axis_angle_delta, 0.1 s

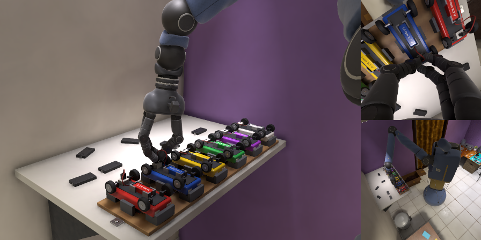R 385 -661 886, 11 14 -98, 95 27 14, 0, tips 0 -9 175, 15 14 177, -15 -1 174. Base. Camera 356 109 1231, -4 -95 -31, -100 3 3

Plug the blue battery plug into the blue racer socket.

position: 0.0 0.0 -0.8; rotation: 0.88 -0.47 0.00 0.7; thumb: 0.0 2.5 -1.4; index: 0.0 -3.2 -1.8; middle: 0.0 -1.4 -0.8
base: 0.0 0.0 0.0
